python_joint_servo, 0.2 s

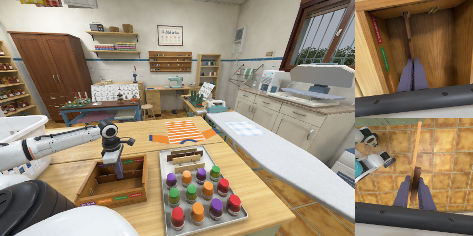R joints 146 64 -117 117 121 -102 4, 339 -300 296, 0 -1 -100, 73 -69 0, 19. L joints 101 118 -108 115 82 -85 -35, 223 555 44, 0 0 -100, -55 -84 0, 4. Torso joints 388. Base. Head 46 25. Camera 135 66 540, 63 65 -42, 72 -70 0
right.servo_j([2.551, 1.125, -2.035, 2.047, 2.117, -1.786, 0.069])
right.gripper.move(0.019)
left.servo_j([1.762, 2.060, -1.878, 2.000, 1.432, -1.483, -0.617])
left.gripper.move(0.004)
torso.move(0.388)
base.move(0.000, 0.000, 0.000)
head.move(0.798, 0.429)

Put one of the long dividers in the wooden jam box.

right.servo_j([2.552, 1.124, -2.035, 2.046, 2.119, -1.787, 0.069])
right.gripper.move(0.000)
left.servo_j([1.761, 2.062, -1.880, 1.998, 1.431, -1.478, -0.621])
left.gripper.move(0.020)
head.move(0.795, 0.430)
